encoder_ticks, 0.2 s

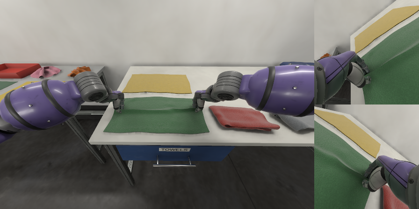R joints 135 53 -109 109 56 -58 69, 591 -195 816, 2 0 -100, 100 1 2, 9, tips 16 39 121, 21 61 124, 4 64 124, -12 63 122. L joints 103 51 -68 111 46 -78 58, 587 182 817, 2 0 -100, -100 -1 -2, 13, tips 16 -36 122, 21 -62 124, 4 -66 124, -12 -63 122. Torso joints 279. Base. Head 0 40. Camera 209 0 1170, 76 0 -65, 0 -100 0
3588,2652,803,3292,2683,1383,2830,9,16,39,121,21,61,124,4,64,124,-12,63,122,3218,2627,1274,3307,2574,1166,2707,13,16,-36,122,21,-62,124,4,-66,124,-12,-63,122,279,0,0,2048,2049,2505

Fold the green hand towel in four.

3587,2651,803,3291,2683,1384,2830,0,16,45,120,21,56,123,4,62,124,-12,60,122,3218,2626,1274,3306,2574,1167,2707,0,16,-45,120,21,-56,123,4,-61,124,-12,-60,122,279,0,0,2048,2049,2505
